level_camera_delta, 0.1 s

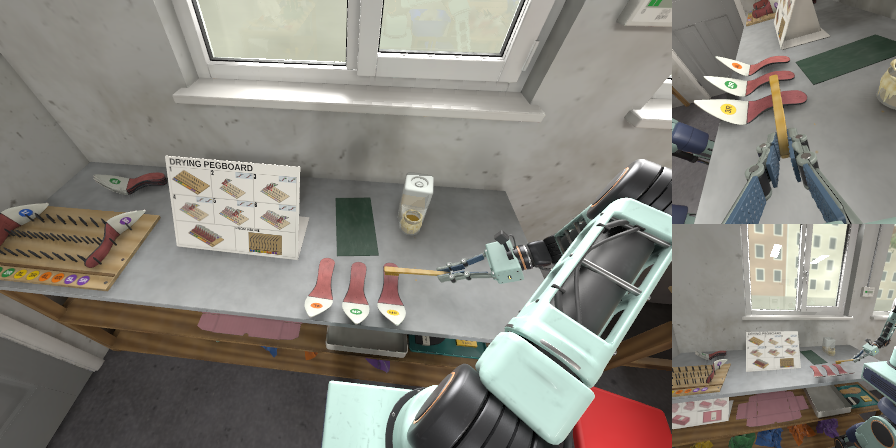R 316 691 414, -83 56 9, 10 0 99, 13. Base. Head 6 49. Camera 757, 0 75 66, 100 0 0

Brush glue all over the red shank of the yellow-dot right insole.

R500501500500500500496 B500500500 E499500
